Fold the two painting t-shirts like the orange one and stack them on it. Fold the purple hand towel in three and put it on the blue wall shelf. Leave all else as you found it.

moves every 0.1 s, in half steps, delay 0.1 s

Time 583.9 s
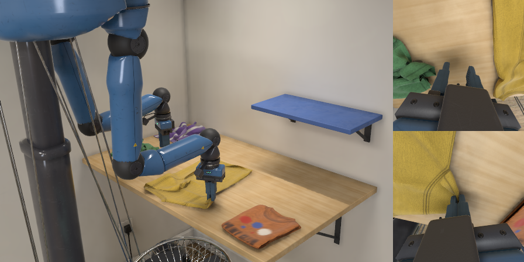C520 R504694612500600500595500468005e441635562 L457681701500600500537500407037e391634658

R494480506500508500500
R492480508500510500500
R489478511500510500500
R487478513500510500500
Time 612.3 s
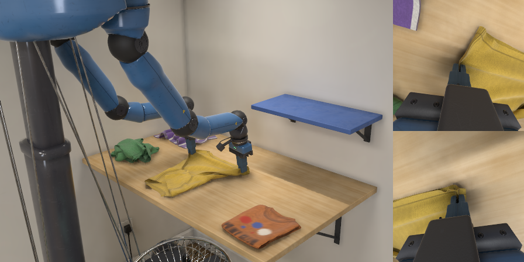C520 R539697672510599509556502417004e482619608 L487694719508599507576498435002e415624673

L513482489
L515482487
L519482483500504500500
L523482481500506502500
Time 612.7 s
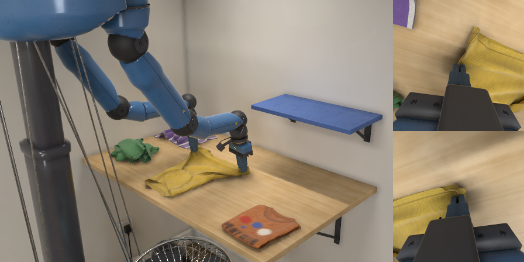C520 R539697672510599509556502417004e482619608 L490690717508599507576498435002e416624672

L525484479500506502500
L526488475500506500500
L528490476500506500500
L530492476502506500500
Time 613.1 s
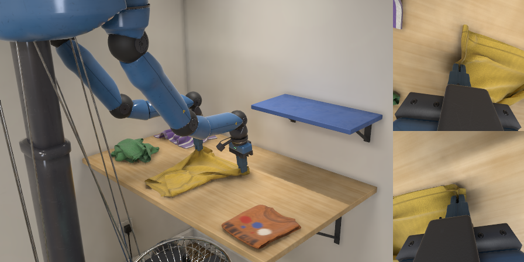C520 R539697672510599509556502417004e482619608 L496687711508599507572499431002e421621671

L530498476502506500500
L527504478502506502500
L527508478504506502500
L527512480504506502500
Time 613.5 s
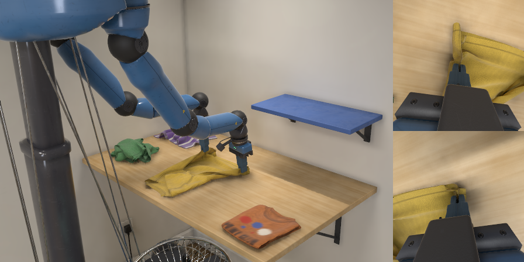C520 R539697672510599509556502417004e482619608 L502688706507599508569502428002e426619670

L525512481504506500500
L523512481504506500500
L521514483506504502500
L519514487506500504500
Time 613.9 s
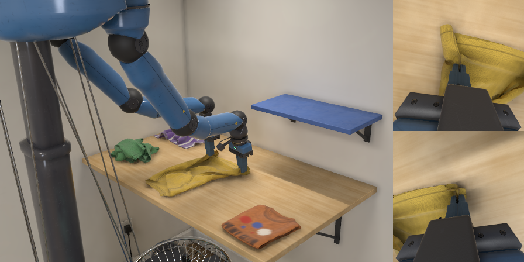C520 R539697672510599509556502417004e482619608 L507691703506599511566504425002e430616669

L517514489506500504500
L513514491506500504500
L510514493506500504500
L508510494506500502500
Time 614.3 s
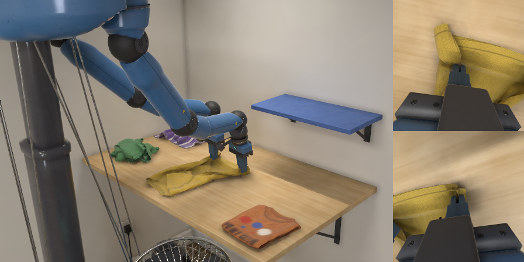C520 R539697672510599509556502417004e482619608 L511695700502599516566511426002e438609668

L504504496
L500502498
hold
hold
hold
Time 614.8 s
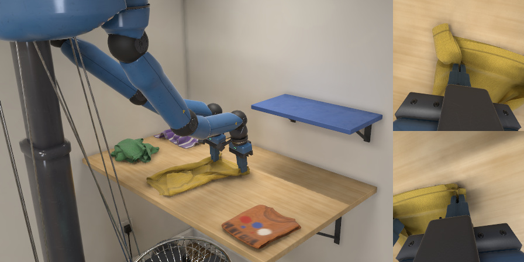C520 R539697672510599509556502417004e482619608 L511695700502598517566512426002e439608668

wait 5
L498500504
L496500506500500498500
L494500508
L494502508498500496500
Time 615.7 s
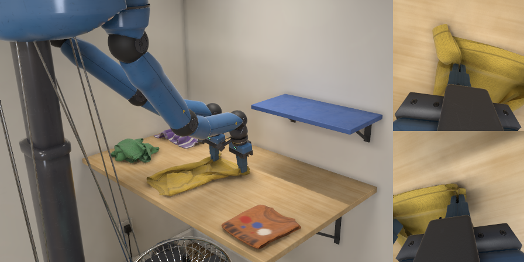C520 R539697672510599509556502417004e482619608 L511696701502598517566511426002e438610668

L496500508
L498502506500500496510
L500502502500500496507
L502500498500500498514
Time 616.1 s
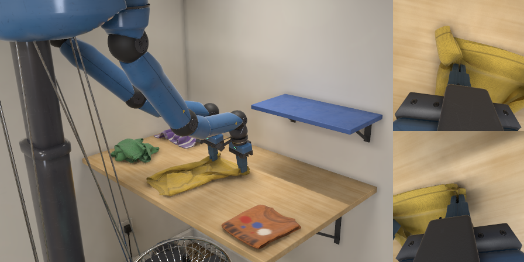C520 R539697672510599509556502417004e482619608 L510696702505598517567509426002e435612669

L504498496
L506498494500502500524
L506498492
L506498492500500500509
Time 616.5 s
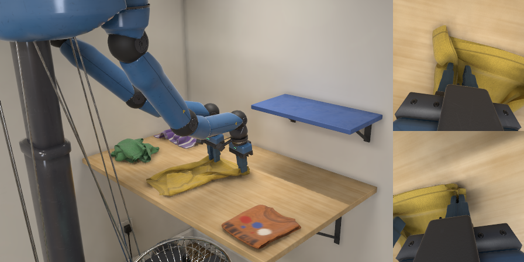C520 R539697672510599509556502417004e482619608 L511696701506598516566508426026e436611668

L506492494498500500500
L504480496496500498500
L502464496494500498500
L500452496492500498503
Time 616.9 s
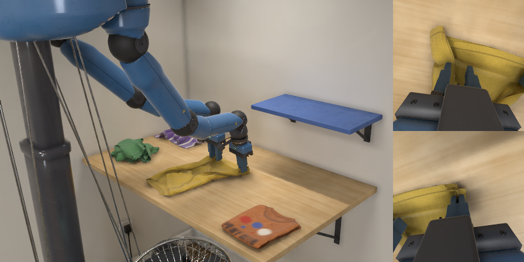C520 R539697672510599509556502417004e482619608 L512691700507599514566506425031e435612668

L498456498494500498500
L492470502494500500500
L484480507
L469486514496500502500
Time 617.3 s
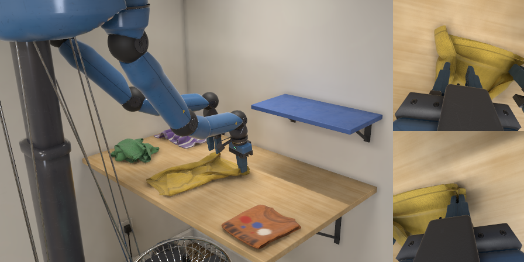C520 R539697672510599509556502417004e482619608 L511684700508599510566502425034e431615668

L455490519496500502500
L447490523496500502500
L438490526496500504500
L432492528
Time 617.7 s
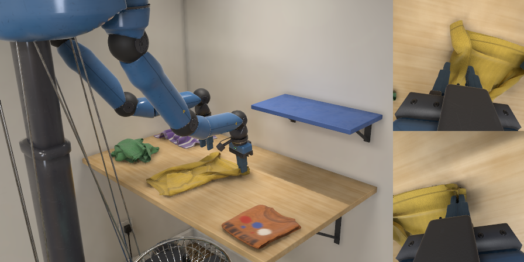C520 R539697672510599509556502417004e482619608 L499682705506600506566501425034e422621669

L430494530498500502500
L430496530498500502500
L432498530498500502500
L436500528498500504500
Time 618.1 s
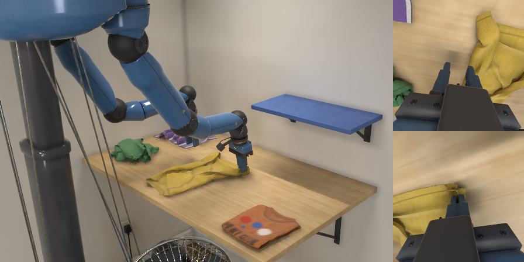C520 R539697672510599509556502417004e482619608 L484681712505600505566500425034e411626669

L444500525
L453500521498500502500
L473498512
L492498504
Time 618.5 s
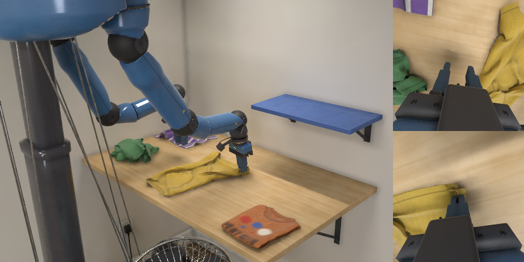C520 R539697672510599509556502417004e482619608 L474681716504600503566500425034e406628669

hold
hold
L520500495502494498500
L541500490506490496497
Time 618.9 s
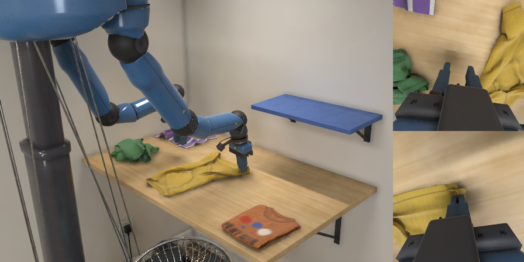C520 R539697672510599509556502417004e482619608 L475681716504600503567500426034e406629669

L557502487508486494500
L569504484509482491500
L577504485511480489500
L579508485511478491500
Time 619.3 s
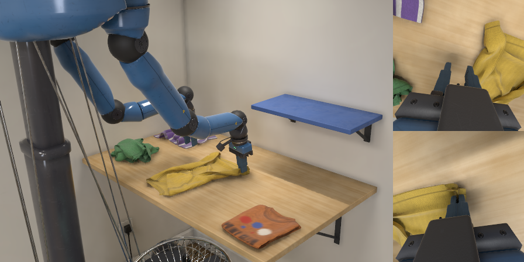C520 R539697672510599509556502417004e482619608 L488681713508599510575501434031e412626669

L579510487511478491500
L579514489511480491497
L571522490508482492500
L563528492506484494500
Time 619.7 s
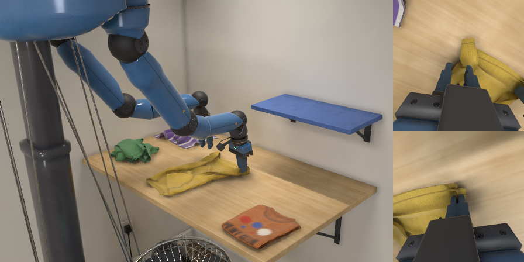C520 R539697672510599509556502417004e482619608 L507685710512597521586500448028e426618669

L551528493506486496500
L538524496504490496500
L520514497
L506504500500498498500
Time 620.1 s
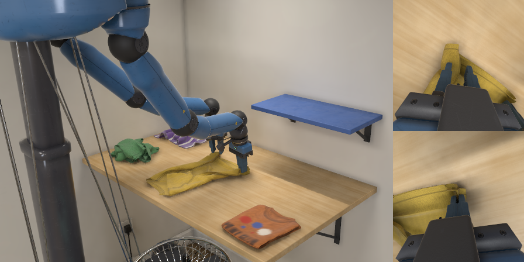C520 R539697672510599509556502417004e482619608 L516691709512596524589500455028e436610670

hold
R500498500
hold
hold
hold
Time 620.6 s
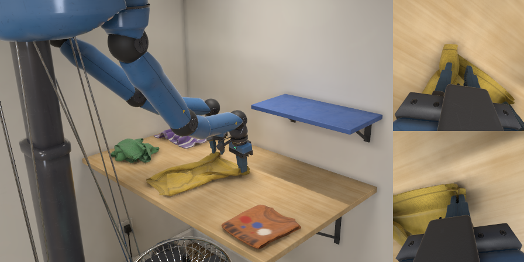C520 R539697672510599509556502417004e483619608 L516691710513596524590500456028e436610670

L500514504
L500528508
L501532510
L502530508
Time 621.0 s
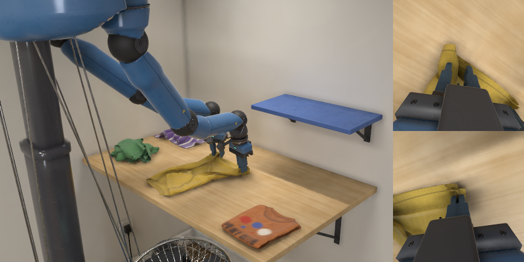C520 R539697672510599509556502417004e483619608 L516696711512596524590500456028e440606672

L500518504
hold
hold
L498504500
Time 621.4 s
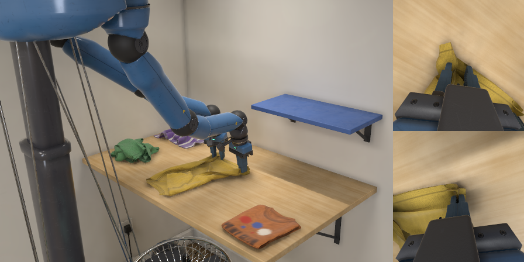C520 R539697672510599509556502417004e483619608 L516698711512596524590500456028e443602673

hold
hold
L498504500500500500493
L496504502500500500486
hold
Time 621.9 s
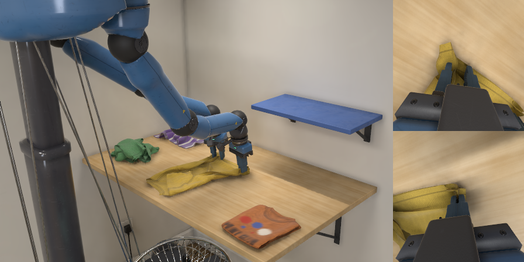C520 R539697672510599509556502417004e483619608 L516698712512596525590500456028e443602673

L496504502500500500480
L496502500
L496502500500500500495
L496504500
